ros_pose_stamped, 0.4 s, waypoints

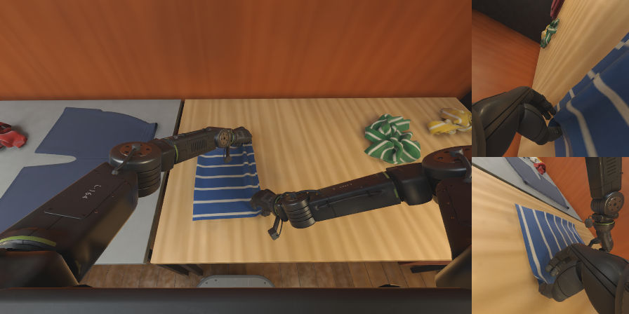R 364 -79 802, 0 1 -100, 74 68 1, 20, tips 12 23 105, 18 56 105, 3 56 105, -11 56 102, -23 58 92. L 653 -29 801, 40 0 -92, -37 92 -16, 20, tips 12 -23 105, 17 -56 105, 3 -56 105, -11 -57 102, -23 -58 92. Base. Head 0 54. Camera 127 -1 1443, 58 0 -82, 0 -100 0
right_pose: {position: {x: 0.3642, y: -0.0793, z: 0.8022}, orientation: {x: -0.401, y: -0.916, z: -0.004, w: 0.001}}
right_gripper: {position: 0.0203}
right_thumb: {thumb_x: 0.0122, thumb_y: 0.0231, thumb_z: 0.1045}
right_index: {index_x: 0.0175, index_y: 0.0559, index_z: 0.1049}
right_middle: {middle_x: 0.0033, middle_y: 0.0562, middle_z: 0.1050}
right_ring: {ring_x: -0.0107, ring_y: 0.0564, ring_z: 0.1021}
right_little: {little_x: -0.0233, little_y: 0.0582, little_z: 0.0921}
left_pose: {position: {x: 0.6535, y: -0.0294, z: 0.8011}, orientation: {x: -0.201, y: 0.958, z: -0.043, w: 0.202}}
left_gripper: {position: 0.0205}
left_thumb: {thumb_x: 0.0124, thumb_y: -0.0228, thumb_z: 0.1045}
left_index: {index_x: 0.0174, index_y: -0.0560, index_z: 0.1051}
left_middle: {middle_x: 0.0033, middle_y: -0.0558, middle_z: 0.1051}
left_ring: {ring_x: -0.0107, ring_y: -0.0566, ring_z: 0.1023}
left_little: {little_x: -0.0233, little_y: -0.0583, little_z: 0.0922}
base: {forward: 0.0000, left: 0.0000, turn_left: 0.000}
head: {pan: -0.001, tilt: 0.950}

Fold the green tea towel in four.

right_pose: {position: {x: 0.3641, y: -0.0816, z: 0.8054}, orientation: {x: -0.401, y: -0.916, z: -0.004, w: 0.001}}
right_gripper: {position: 0.0217}
right_thumb: {thumb_x: 0.0123, thumb_y: 0.0224, thumb_z: 0.1046}
right_index: {index_x: 0.0175, index_y: 0.0564, index_z: 0.1049}
right_middle: {middle_x: 0.0033, middle_y: 0.0570, middle_z: 0.1050}
right_ring: {ring_x: -0.0107, ring_y: 0.0570, ring_z: 0.1021}
right_little: {little_x: -0.0233, little_y: 0.0591, little_z: 0.0921}
left_pose: {position: {x: 0.6538, y: -0.0318, z: 0.8056}, orientation: {x: -0.201, y: 0.958, z: -0.043, w: 0.202}}
left_gripper: {position: 0.0229}
left_thumb: {thumb_x: 0.0125, thumb_y: -0.0218, thumb_z: 0.1045}
left_index: {index_x: 0.0174, index_y: -0.0568, index_z: 0.1051}
left_middle: {middle_x: 0.0033, middle_y: -0.0573, middle_z: 0.1051}
left_ring: {ring_x: -0.0107, ring_y: -0.0575, ring_z: 0.1023}
left_little: {little_x: -0.0233, little_y: -0.0591, little_z: 0.0922}
base: {forward: 0.0000, left: -0.0002, turn_left: 0.000}
head: {pan: -0.002, tilt: 0.949}
